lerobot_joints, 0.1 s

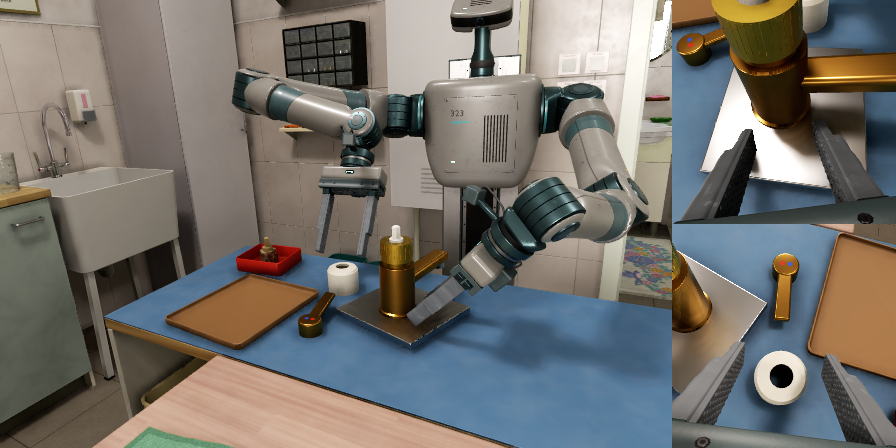R joints 110 46 -114 125 -120 72 92, 633 -233 91, 56 -5 -83, -9 -100 0, 78. L joints 67 5 -40 52 -98 93 -69, 730 -54 32, -17 -66 -73, -97 26 0, 58. Torso joints 601. Base. Camera 1423 53 400, -90 -33 -30, -33 94 -6
{"right_j1.pos": 110.1, "right_j2.pos": 45.7, "right_j3.pos": -114.4, "right_j4.pos": 125.2, "right_j5.pos": -119.7, "right_j6.pos": 72.1, "right_j7.pos": 91.5, "right_grip.pos": 61, "left_j1.pos": 66.6, "left_j2.pos": 5.0, "left_j3.pos": -40.4, "left_j4.pos": 51.7, "left_j5.pos": -97.6, "left_j6.pos": 93.1, "left_j7.pos": -69.1, "left_grip.pos": 45, "t1.pos": 600.8, "forward.pos": 0.0, "left.pos": 0.0, "turn_left.pos": 0.0}

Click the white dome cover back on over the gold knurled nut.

{"right_j1.pos": 108.1, "right_j2.pos": 48.8, "right_j3.pos": -115.8, "right_j4.pos": 127.3, "right_j5.pos": -126.2, "right_j6.pos": 67.3, "right_j7.pos": 87.6, "right_grip.pos": 61, "left_j1.pos": 65.8, "left_j2.pos": 4.8, "left_j3.pos": -41.1, "left_j4.pos": 51.5, "left_j5.pos": -98.7, "left_j6.pos": 92.2, "left_j7.pos": -69.6, "left_grip.pos": 45, "t1.pos": 600.4, "forward.pos": -0.1, "left.pos": 0.0, "turn_left.pos": 0.0}
